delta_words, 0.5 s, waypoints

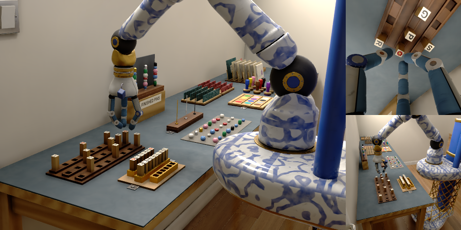R -138 408 1278, 0 100 0, -89 0 46, 16, tips 0 -29 147, 8 5 146, -9 5 147. Base. Camera 482, 1 28 96, 100 -4 0

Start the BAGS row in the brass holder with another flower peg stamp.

R left 3 down 19 tipaway 0 open 1t500500500i500500500m500500500
